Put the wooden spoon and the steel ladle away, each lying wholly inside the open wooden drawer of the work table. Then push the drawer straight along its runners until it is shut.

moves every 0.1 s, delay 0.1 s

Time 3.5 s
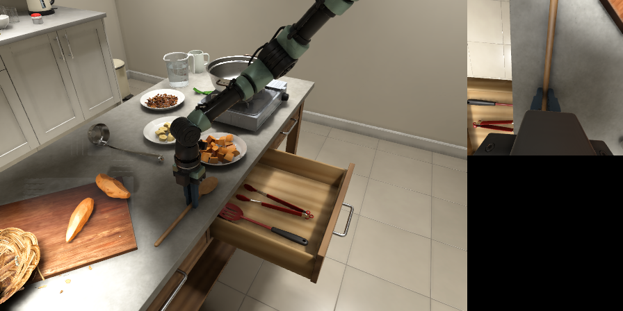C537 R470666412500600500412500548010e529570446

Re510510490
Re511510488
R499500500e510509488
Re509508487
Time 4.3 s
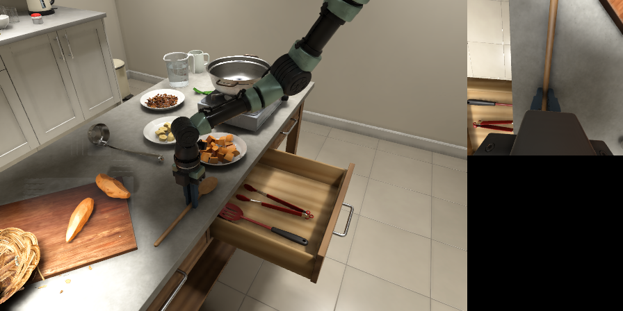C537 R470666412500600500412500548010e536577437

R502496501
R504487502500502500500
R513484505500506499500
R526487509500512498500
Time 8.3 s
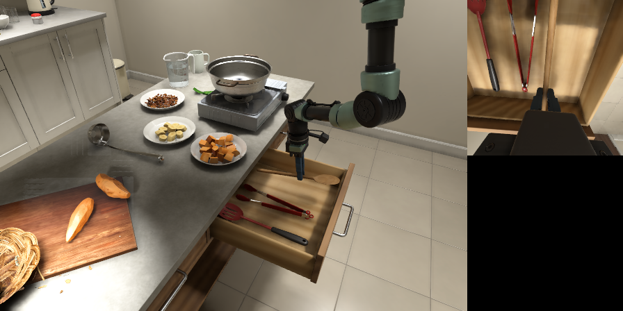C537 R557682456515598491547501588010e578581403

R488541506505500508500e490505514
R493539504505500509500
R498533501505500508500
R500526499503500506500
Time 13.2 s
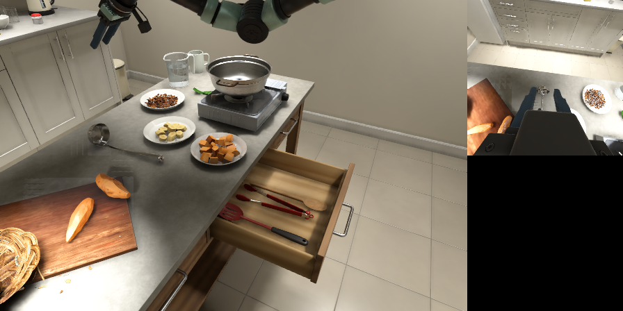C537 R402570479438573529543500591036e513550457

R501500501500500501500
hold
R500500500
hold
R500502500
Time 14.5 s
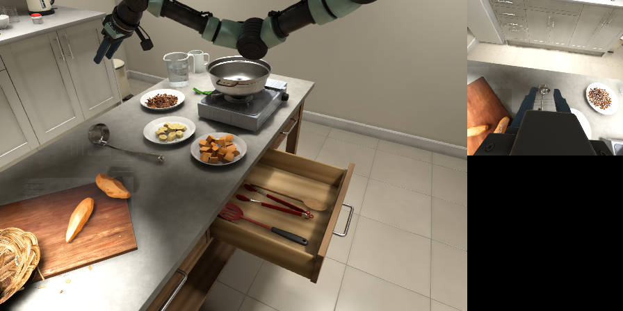C537 R402583479437572529543500590036e513561458

R500520500e500519500
R500519500e500519500
R500518500e500519500
R500519499e500520500
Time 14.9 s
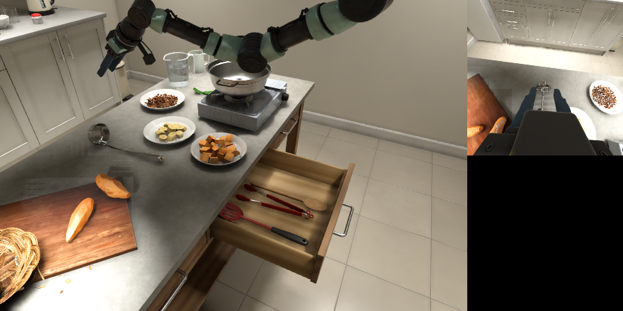C537 R402593479437572529543500590036e514572457

R500520499e500520500
R500520500e500520500
R500520501e500520500
R500520500e500520500
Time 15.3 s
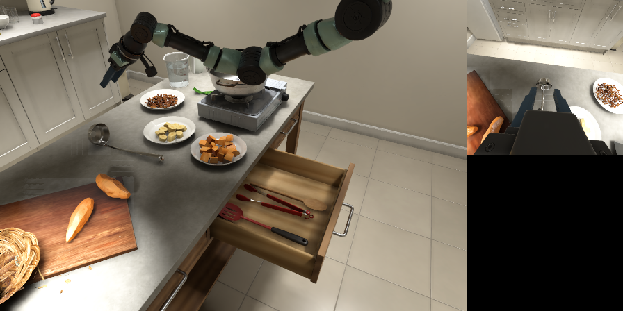C537 R402602479437572529543500591036e514581457

R500519500e500520500
R500520500e500520500
R500520500e500520500
R500520500e500520500
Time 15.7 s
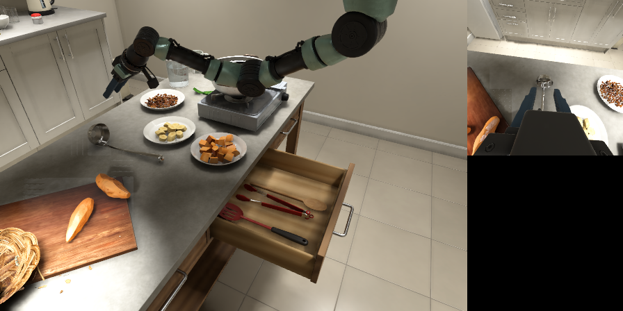C537 R402611479437572529543500591036e514590457

R500520500e500520500
R500520500e500520500
R500519500e500519500
R500518500e500519500
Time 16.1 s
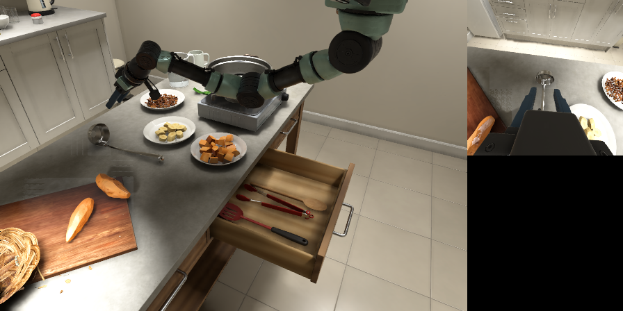C537 R402620479437572529543500591036e514599457

R500519500e500519500
R500520500e500519500
R500519500e500519500
R500520500e500520500
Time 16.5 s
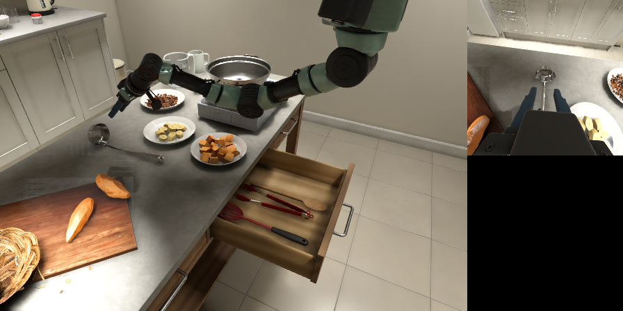C537 R402629479437572529543500590036e514607457

R500519500e500520500
R500519500e500520500
R500520500e500520500
R500520500e500520500
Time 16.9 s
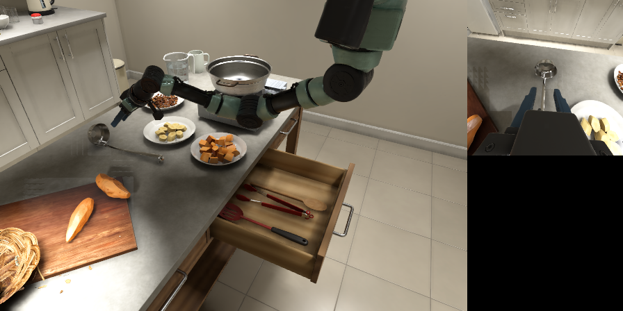C537 R402638479437572529543500591036e514616457

R500520500e500520500
R500519500e500520500
R500516500e499518501
R500512500e499516501
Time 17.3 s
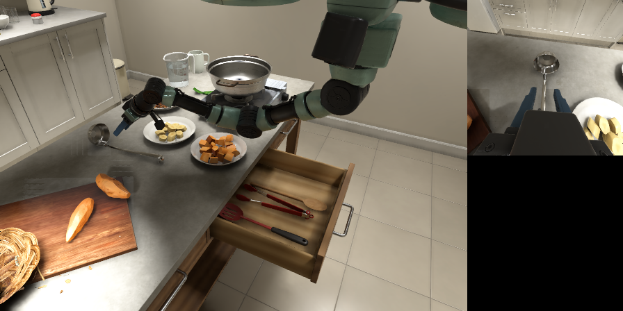C537 R402646479437572529542500591036e514625458

R500508500e499511501
R500504500
R500502500
hold
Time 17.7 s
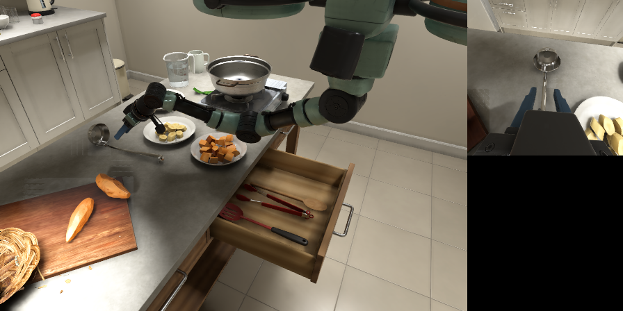C537 R402648479437572529543500591036e513628458

hold
hold
R492509503
R484518507501501500500
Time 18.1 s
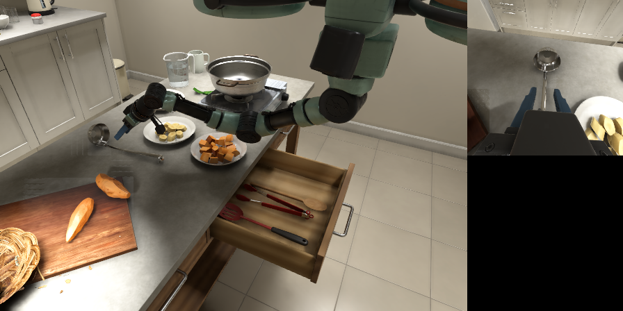C537 R401650480437572529543500591036e513627457

R479526510
R477529511
R481524509
R487517506
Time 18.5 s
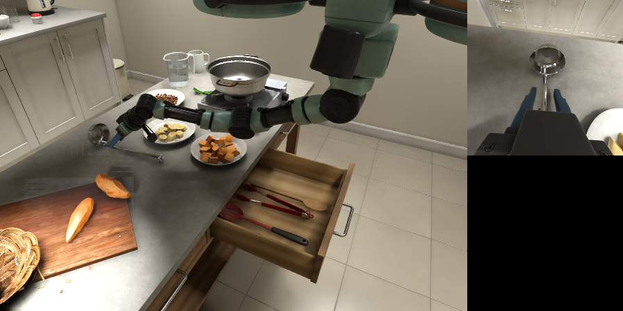C537 R392661484438572530543499590036e506620453

R491512504
R493509503
R496505502
R499502501
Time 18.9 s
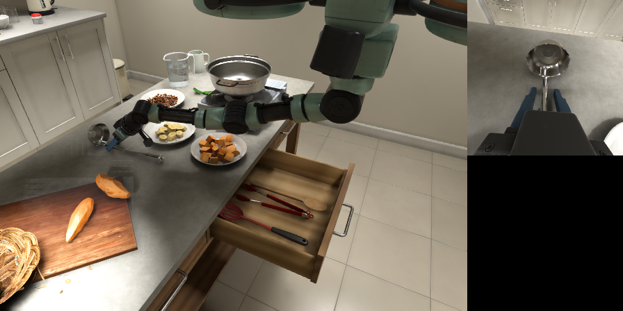C537 R389665485438572530543500590036e502615451

hold
R500501500500500500464
hold
hold
hold
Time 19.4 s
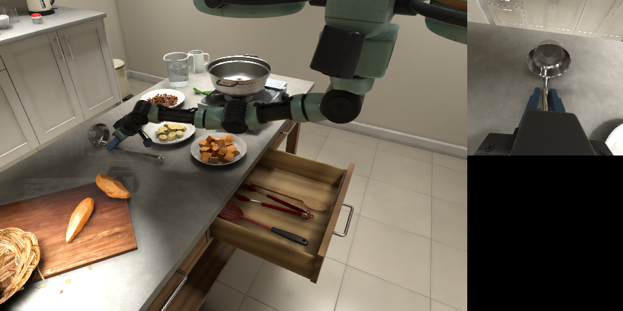C537 R389665485437572530543500590011e503615451

R500501501
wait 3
R500500500
R500496500e500495501
R500490500e500489500
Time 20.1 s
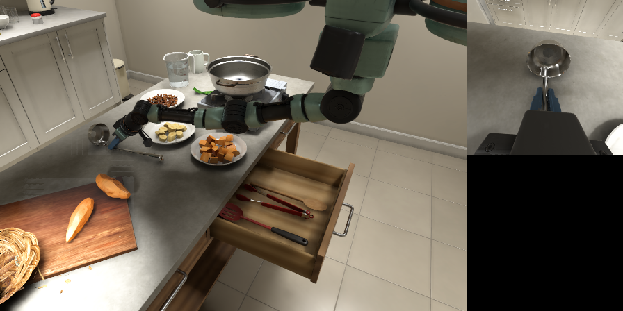C537 R389665486437572530543500590011e502615451

R500483500e500484500
R500480500e500481500
R500476500e501480501
R500472500e501479502
